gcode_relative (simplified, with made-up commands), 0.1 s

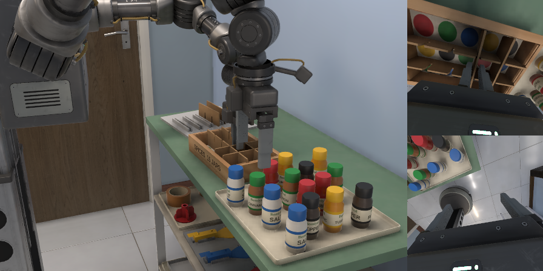R 420 -427 1052, 0 0 -100, 0 -100 0, 110. L 545 66 849, 1 0 -100, 19 -98 0, 16. Base. Camera 167 -1150 1375, 21 91 -36, 97 -23 -2

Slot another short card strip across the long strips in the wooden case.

T2 G91 G1 X0.4 Y-0.5 Z9.5
